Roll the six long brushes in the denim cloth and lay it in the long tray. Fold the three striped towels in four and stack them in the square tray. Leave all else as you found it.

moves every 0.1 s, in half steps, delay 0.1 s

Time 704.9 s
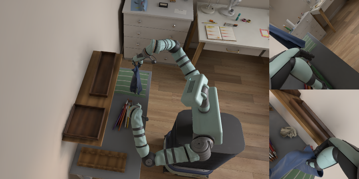C556 R513748463498600497400498505000t514528605i517540605m504537605e579745509 L517805408500600500483500401081t513510603i518413605m503410606e534799328

hold
hold
hold
hold
hold
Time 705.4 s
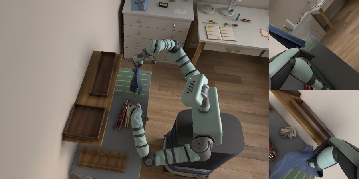C556 R513748463498600497400498505000t514528605i517540605m504537605e579745509 L517805408500600500483500401081t513510603i518413605m503410606e534799328

hold
hold
hold
hold
hold
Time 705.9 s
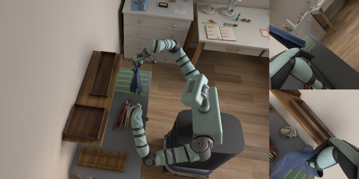C556 R513748463498600497400498505000t514528605i517540605m504537605e579745509 L517805408500600500483500401081t513510603i518413605m503410606e534799328

hold
hold
hold
hold
hold
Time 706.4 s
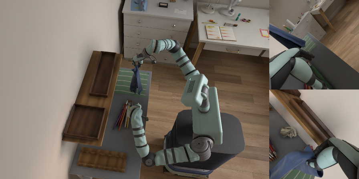C556 R513748463498600497400498505000t514528605i517540605m504537605e579745509 L517805408500600500483500401081t513510603i518413605m503410606e534799328

hold
hold
hold
hold
hold
hold
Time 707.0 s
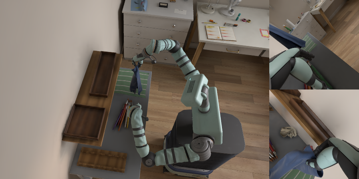C556 R513748463498600497400498505000t514528605i517540605m504537605e579745509 L517805408500600500483500401081t513510603i518413605m503410606e534799328

L503508499500502500500
L504518500500504500500e505524507
L504522500
L504524500502504501500
L504524500
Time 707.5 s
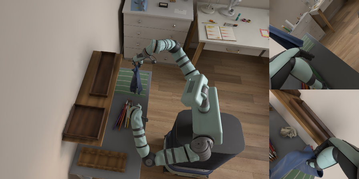C556 R513748463498600497400498505000t514528605i517540605m504537605e579745509 L518809408500600500481500402081t513510603i518413605m503410606e535802329

L505526498500504500500
L504526500
L503526499500502500500
L503526499500502500500
L501524498
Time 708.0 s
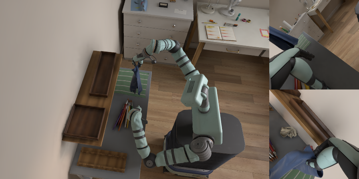C556 R513748463498600497400498505000t514528605i517540605m504537605e579745509 L518817409500600500478500402081t513510603i518413605m503410606e537808329

L491516500
L481508501
L477500504
L476496503
L474496502
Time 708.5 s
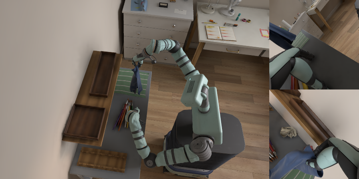C556 R513748463498600497400498505000t514528605i517540605m504537605e579745509 L514821409500600500478500402081t513510603i518413605m503410606e537810330

L474498502e499498522
L473496503
L473496503
L474498502
L474498502
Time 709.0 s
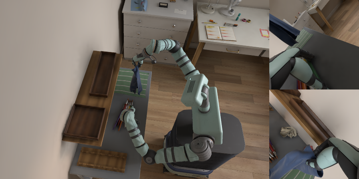C556 R513748463498600497400498505000t514528605i517540605m504537605e579745509 L507821410500600500478500403081t513511603i518413605m504410606e536808335

L474496502
L474494502
L474496502
L473496503
L473496503
